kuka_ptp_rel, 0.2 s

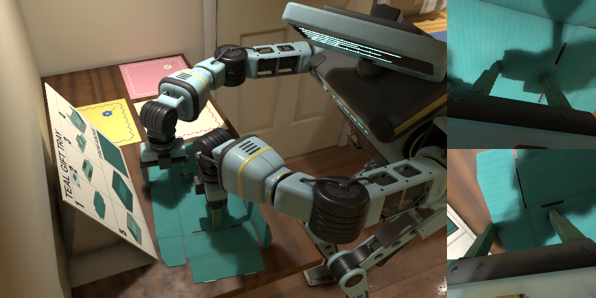R joints 126 9 -91 52 92 -91 -41, 657 -82 16, -3 0 -100, -100 9 3, 96. L joints 133 17 -100 83 98 -83 60, 567 58 15, 0 0 -100, 9 100 0, 76. Torso joints 265. Base. Camera 768 739 823, -24 -72 -65, -95 30 2

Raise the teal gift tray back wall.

R: PTP_REL {A1 0.30, A2 -0.36, A3 0.30, A4 -0.80, A5 0.47, A6 -1.02, A7 -0.31}
R: GRIP(95.0)
L: GRIP(76.0)
